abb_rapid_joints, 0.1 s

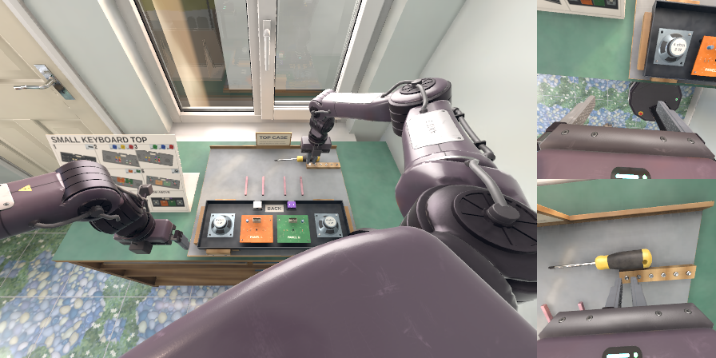R joints 79 54 -114 58 -58 11 -51, 514 -478 56, 1 1 -100, -50 -87 -1, 15. L joints 104 32 -121 115 -64 2 139, 404 123 174, 0 0 -100, -50 -86 0, 110. Torso joints 767. Base. Head -30 55. Camera 119 -38 727, 49 -29 -82, -50 -87 0
T_ROB_R: MoveAbsJ [79.2,53.7,-114.0,58.3,-57.6,10.9,-50.9], vmax, fine, tool0;
T_ROB_R: g_MoveTo 14.5;
T_ROB_L: MoveAbsJ [104.4,32.5,-121.0,114.7,-64.0,1.6,139.1], vmax, fine, tool0;
T_ROB_L: g_MoveTo 110.0;
Set_torso [767.5];
Set_base [0.0,0.0,0.0];
Set_head [-30.0,55.0];

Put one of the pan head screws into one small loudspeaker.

T_ROB_R: MoveAbsJ [78.8,52.8,-114.2,57.3,-57.6,11.0,-50.9], vmax, fine, tool0;
